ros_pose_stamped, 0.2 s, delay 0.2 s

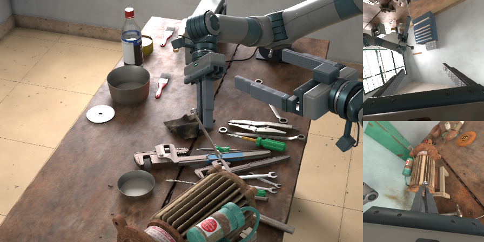R 598 -286 353, 36 70 -61, 21 -70 -68, 9. L 589 -70 637, 27 -95 -13, 96 27 1, 128. Camera 1167 724 1284, -35 -70 -62, -89 46 -2
right_pose: {position: {x: 0.5978, y: -0.2861, z: 0.3527}, orientation: {x: -0.898, y: -0.027, z: -0.210, w: 0.385}}
right_gripper: {position: 0.0089}
left_pose: {position: {x: 0.5892, y: -0.0695, z: 0.6373}, orientation: {x: 0.458, y: 0.598, z: -0.393, w: 0.528}}
left_gripper: {position: 0.1280}

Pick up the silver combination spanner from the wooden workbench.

right_pose: {position: {x: 0.6088, y: -0.2783, z: 0.3502}, orientation: {x: -0.897, y: -0.039, z: -0.216, w: 0.382}}
right_gripper: {position: 0.0001}
left_pose: {position: {x: 0.5891, y: -0.0694, z: 0.6374}, orientation: {x: 0.458, y: 0.597, z: -0.393, w: 0.528}}
